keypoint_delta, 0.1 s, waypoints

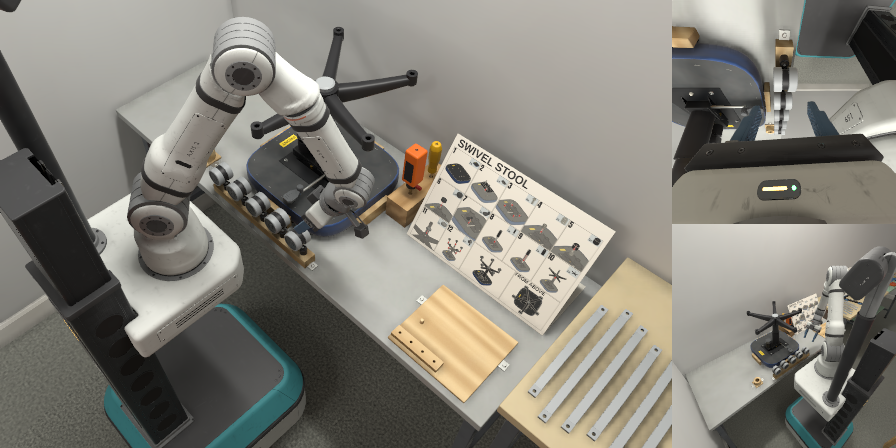R -59 1110 888, -43 85 31, -60 -1 -80, 66. Base. Camera 1965, 0 79 62, 100 0 0

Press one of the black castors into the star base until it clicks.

R493542482511496510497496522 B500500500
